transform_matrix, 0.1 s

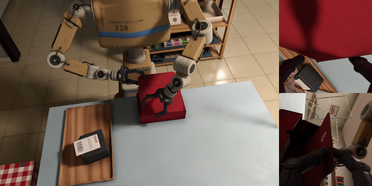R 338 28 156, 32 94 8, -21 -1 98, 0, tips 0 -2 144, 0 11 146. L 504 44 97, -2 -58 -81, 49 70 -52, 76, tips 0 48 146, 0 -45 147. Base. Camera 1204 0 1054, -65 0 -76, 8 99 -7
right matrix: -0.925 -0.206 0.319 0.338 0.328 -0.009 0.945 0.028 -0.192 0.978 0.076 0.156; gripper: 0.000; thumb: 0.000 -0.002 0.144; index: 0.000 0.011 0.146
left matrix: -0.869 0.495 -0.020 0.504 0.412 0.699 -0.584 0.044 -0.275 -0.516 -0.811 0.097; gripper: 0.076; thumb: 0.000 0.048 0.146; index: 0.000 -0.045 0.147
base: 0.000 0.000 0.000

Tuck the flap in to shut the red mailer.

right matrix: -0.899 -0.299 0.319 0.347 0.335 -0.003 0.942 0.027 -0.281 0.954 0.103 0.132; thumb: 0.000 0.015 0.133; index: 0.000 -0.020 0.127
left matrix: -0.872 0.489 -0.027 0.502 0.410 0.700 -0.585 0.044 -0.267 -0.521 -0.811 0.096; gripper: 0.063; thumb: 0.000 0.045 0.146; index: 0.000 -0.045 0.146
